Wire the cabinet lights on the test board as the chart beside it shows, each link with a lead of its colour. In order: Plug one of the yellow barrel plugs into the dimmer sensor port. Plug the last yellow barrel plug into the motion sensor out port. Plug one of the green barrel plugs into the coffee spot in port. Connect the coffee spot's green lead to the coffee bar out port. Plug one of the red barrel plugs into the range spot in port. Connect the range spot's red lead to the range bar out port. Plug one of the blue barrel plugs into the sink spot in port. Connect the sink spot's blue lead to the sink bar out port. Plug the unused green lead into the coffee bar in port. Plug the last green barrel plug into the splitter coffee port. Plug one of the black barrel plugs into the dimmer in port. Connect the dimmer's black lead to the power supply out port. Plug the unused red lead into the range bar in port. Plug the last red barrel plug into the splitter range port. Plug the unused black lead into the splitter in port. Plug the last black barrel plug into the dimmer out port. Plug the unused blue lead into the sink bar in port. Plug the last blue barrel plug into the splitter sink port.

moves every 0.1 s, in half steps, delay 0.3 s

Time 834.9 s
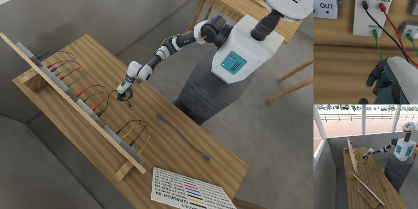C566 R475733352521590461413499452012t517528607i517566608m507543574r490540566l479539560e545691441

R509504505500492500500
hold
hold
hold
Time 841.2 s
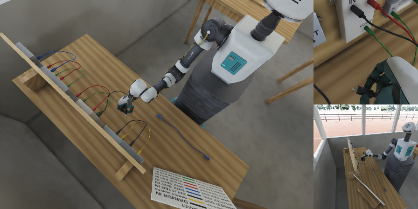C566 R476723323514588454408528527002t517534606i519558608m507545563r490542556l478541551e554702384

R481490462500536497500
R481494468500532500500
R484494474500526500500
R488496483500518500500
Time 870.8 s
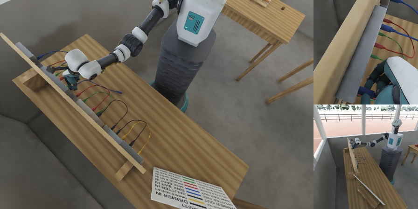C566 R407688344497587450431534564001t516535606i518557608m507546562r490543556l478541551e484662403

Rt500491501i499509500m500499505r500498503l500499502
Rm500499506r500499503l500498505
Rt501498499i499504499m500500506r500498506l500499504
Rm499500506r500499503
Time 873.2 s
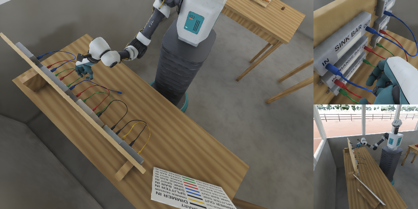C566 R421685359493587451412517544013t517527606i517567608m506543574r490540566l479540559e490687421

R531540521502470503500
R535548523500466504500
R536550525500464504500
R536550525503464505500
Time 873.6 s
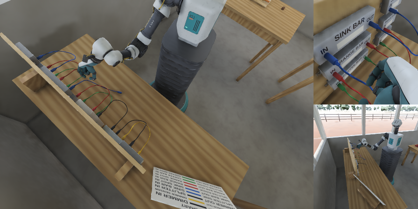C566 R425691362498588452406515531013t517527606i517567608m506543574r490540566l479540559e492694430

R535550523501462506500
R537550522500464504500
R538550524500464504500
R535550523500464504500
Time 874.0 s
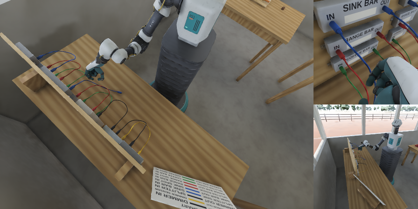C566 R433703367508588454401511505013t517527606i517567608m506543574r490540566l479540559e494700447

R535552523499464506500
R537552522499464506500
R537550522499464506500
R534550521499464506500
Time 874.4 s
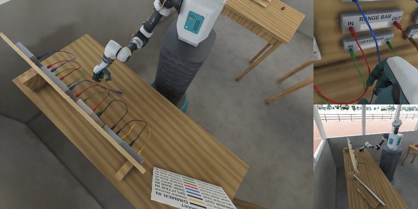C566 R440715372517589458403508478013t517527606i517567608m506543574r490540566l479540559e496702464

R535552523499464506500
R537550522498464504500
R533544519498468504500
R528540515498472504500
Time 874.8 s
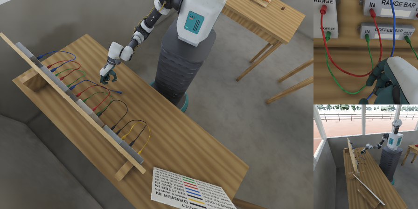C566 R448726378524590463412503452013t517527606i517567608m506543574r490540566l479540559e497701478

R518528510499482503500
R511516507498488501500
hold
hold
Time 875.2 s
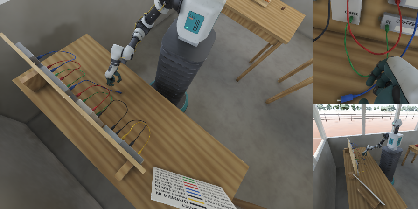C566 R455736382529590467425500434013t517527606i517567608m506543574r490540566l479540559e498700485

hold
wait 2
R502498496
hold
R501498497
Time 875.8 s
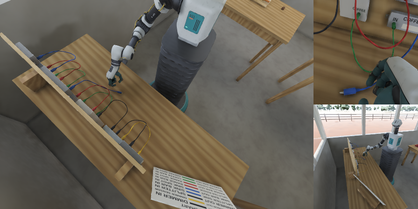C566 R456738383530590468427499431013t517527606i517567608m506543574r490540566l479540559e498699486

hold
hold
R502500496502496499500
R503502493500492500500
R503508489501484502500
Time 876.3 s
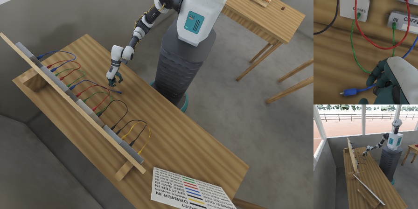C566 R456738382530590467427499431013t517527606i517567608m506543574r490540566l479540559e498699486

R505512485501476502500
R506516480500470500500
R505520478502468499500
R505518478502466499500
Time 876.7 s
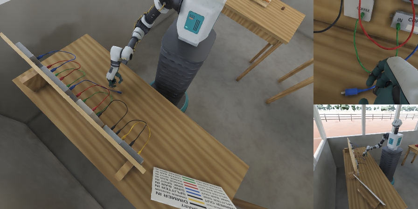C566 R456739381532590471434500425013t517527606i517567608m506543574r490540566l479540559e496699483

R505518478500466500500
R506520480500470500500
R506520482500474500500
R504522488501482502500
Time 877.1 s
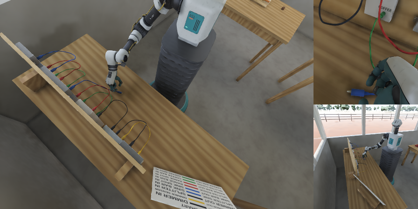C566 R457744377539590480454501411013t517527606i517567608m506543574r490540566l479540559e493700474

R505524492501488502500
R503524498500494500500
R502520499
R503514501
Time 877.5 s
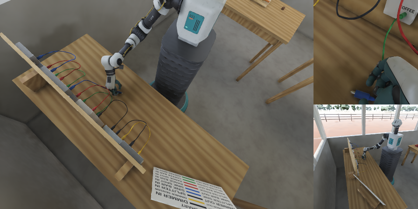C566 R458750374542590488470501405013t517527606i517567608m506543574r490540566l479540559e492700466

R503508501
hold
hold
Rt500503500i500497500
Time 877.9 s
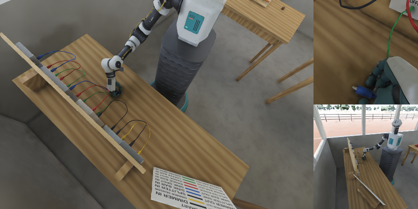C566 R458753373542590488472500404013t517527606i517566607m506543574r490540566l479540559e493701465

Rt500505500i500495500
hold
Ri501496501
Ri500496501
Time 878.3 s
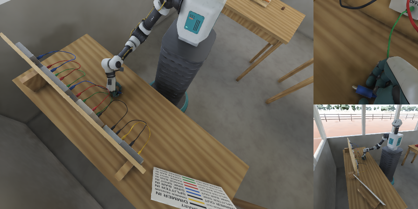C566 R458754373542590488472500404011t518528606i518565607m506543574r490540566l479540559e493701465

Rt499502501i500496501
Rt499502500i500495500
Rt500502500i501495500
Rt500502499i500497499
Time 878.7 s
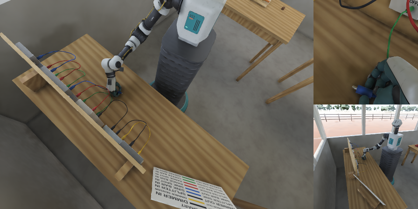C566 R458754373542590488472500404005t518532606i518560608m506543574r490540566l479540559e493701465

Rt500506497i501494497m500500497r500500498l500500498
Rt501510496i502491495r500500497
Rt501510496m500500497l501500497
Rm500500497r500500497
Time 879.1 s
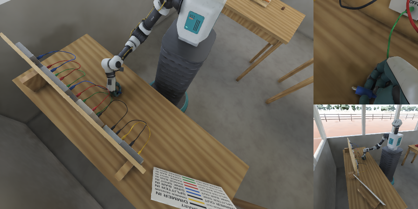C566 R458753373542590488472500404003t518533606i518558608m506543574r490540566l479540559e493701465

Rm500500497r500500497l501501498
Ri501491496m500500497r500500497l500500498
hold
R503494501500502500500m500500497r500500497l500500498
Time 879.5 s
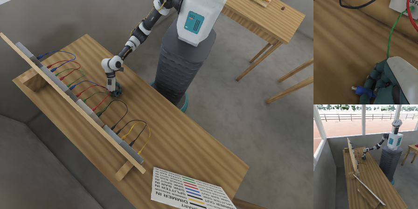C566 R458754373542590488472500404001t518534606i520557607m506544570r490540562l479540556e493701465

R503486501499504498500
R501474502498512497500m500500497r500501498l500501498
R501466502500518496500t500506497i500494497m500500497r499501498l500501498
R501468502500524496500t500504498i500495498m500501498
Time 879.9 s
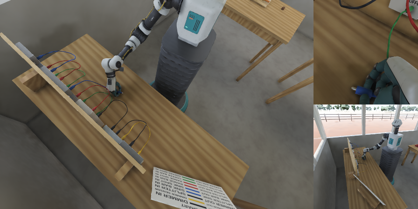C566 R458753373542590487470500405001t518534606i520557608m506544566r491540559l479540553e493701466

R503476501498530497500r499501499l500501499
R504486502498532497500r500502500
R504494502499534498500r500502500
R503498501499536498500
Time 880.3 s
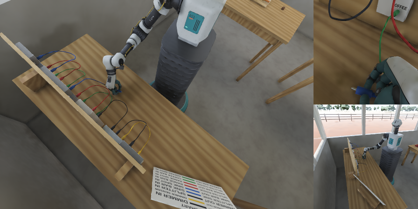C566 R458747374542588479454501411002t517534606i519558608m506544563r490541557l478541552e494701471

R504498500499534498500
R504498502497530499500
R504498502497528499500
R503498501500522500500
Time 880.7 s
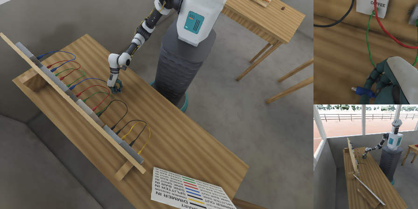C566 R458746374537587468433501426002t517534606i519558608m506545563r490543557l478542551e502704474

R503498498500512500500
R502498499500506500500
hold
hold
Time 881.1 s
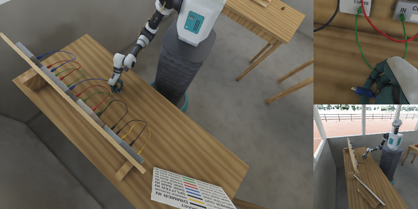C566 R458746374531587461422500437002t517534606i519558608m506545563r490543557l478542551e508706475

hold
R499498503 B501501500
R495498508 B502504500
R488498512 B503508501
R488496515 B503510502
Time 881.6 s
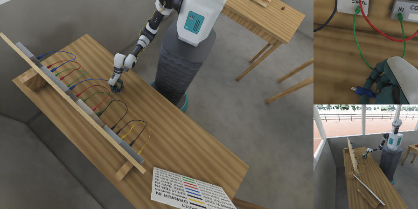C566 R458747374531587461421500438002t517534606i519558608m506545563r490543557l478542551e508706475

R485496518 B504511502
R485498521 B505512501
R484498519 B504511501
R488498515 B503509501
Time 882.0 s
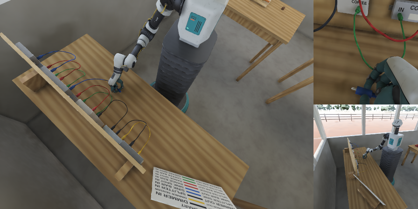C566 R458746374531587461422500438002t517534606i519558608m506545563r490543557l478542551e507704475

R494498509500502500500 B502505501
R498498504
hold
hold
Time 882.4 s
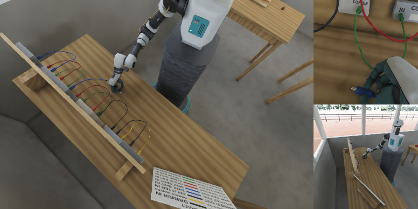C566 R459746373531587461421500438002t517534606i519558608m506545563r490543557l478542551e506702476

hold
hold
R503488498502504499500
R504474495502510499500
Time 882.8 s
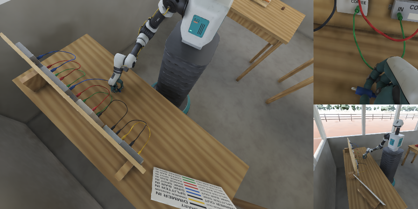C566 R458747374531587461421501438002t517534606i519558608m506545563r490543557l478542551e506702476

R506454494503516498500
R509436492507522496500
R512420488508530493500
R512410486509534492500t501505498
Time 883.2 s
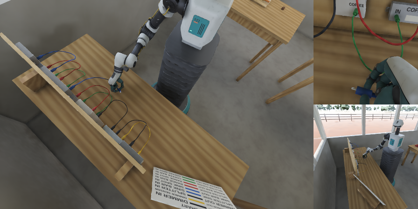C566 R459742373529587460417502444002t517534606i519558608m506545563r490543557l478542551e507702475

R512406486509536492500t501506497i501493496r500500499
R511406484508536490500t501507497
R509410480508534490500t501508496i501492495
R504414476508534490500t501509495i501491495
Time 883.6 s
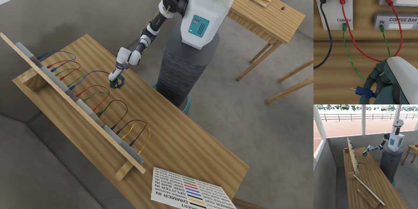C566 R461723371524588459406510466002t518534606i519557608m506545563r490543557l478542551e509705467

R495428465507534489500t501510495i502490495
R485440455506536487500
R476452445504536488500t501508497i502492496m500501499
R473458439505534490500
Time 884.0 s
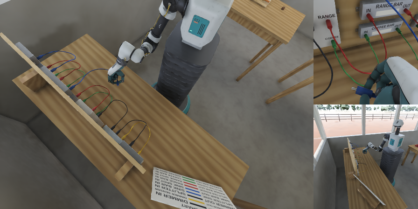C566 R461706366520588457402518492002t518534606i518557608m506545563r490543556l478542551e512706444

R472460438503534489500t501505498i500495498r500501499
R470458439501536490500r500501500
R471462440501536490500m500499501
R473466444501536490500
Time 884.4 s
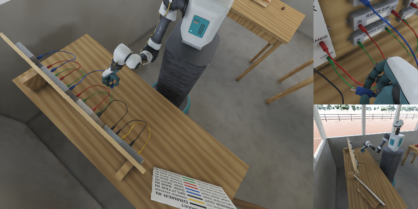C566 R454697353516588455406527519002t517534606i519557608m506546562r490543556l478542551e510698420

R473476451499536494500i501494497
R473482456498534497500i501495497
R475488463499532498500
R481492472500528500500
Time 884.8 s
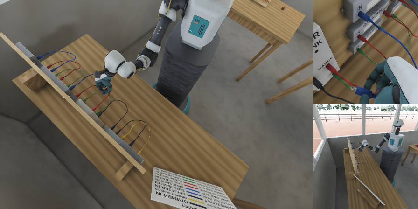C566 R447691341510587451416534543002t518534606i519557609m506545563r490543556l478542551e508686404

R487496482501520502500
R494496490499512503500
R500498496498506501500
hold
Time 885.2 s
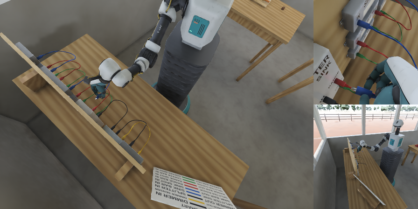C566 R442690334500587451427534559002t518534606i519557608m506545563r490543556l478542551e506678397

hold
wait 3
R505496504
hold
hold
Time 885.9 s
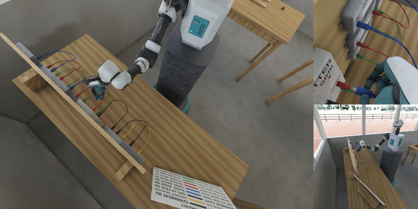C566 R441690333499587450429534561002t518534606i519557608m506545563r490543556l478542551e506677396

hold
R499494498i501494497
R493494492
R488494484500502500500
R482496478500504500500
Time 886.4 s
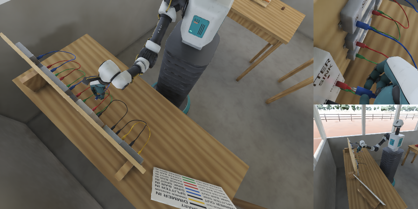C566 R441690334499587450429534561002t518534606i519557608m506545563r490543556l478542551e506677396

R480494475498504501500
R480494475500504500500
R483494480500504500500
R488494484500504500500
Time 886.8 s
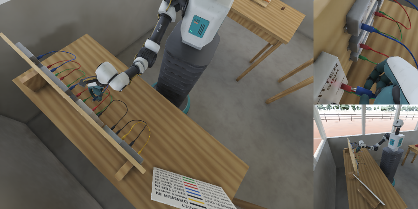C566 R438689330498587450430534562002t518534606i519557608m506545563r490543556l478542551e504672393

R494494490
R495494491501502502500
R497496495
R500496496498502501500t501506498i501493496m500501499
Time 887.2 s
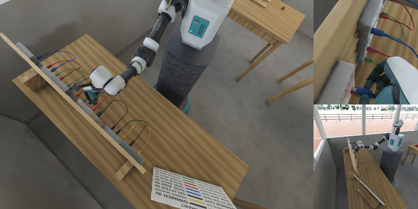C566 R434689325497587450432535565002t518534606i519557608m506545563r490543556l478542551e502666390

Rt502507497i502492495
Rt502509497i502491495
Rt503510496i502490494
Rt502511495i501489494
